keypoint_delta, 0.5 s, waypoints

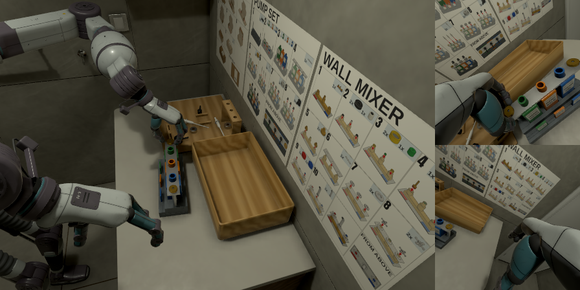R -183 501 264, 1 100 0, 99 -1 12, 119, tips 21 -14 152, 30 130 154, 6 130 154. L -163 685 750, -2 100 -1, -100 -2 -5, 32, tips 21 -32 153, 33 -84 155, 9 -84 154. Camera 1711, 2 69 72, 100 -2 0

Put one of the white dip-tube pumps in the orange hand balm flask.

R500500500t500500500i500500500m500500500 L500470499505501500496501499t500501500i500501500m500500500
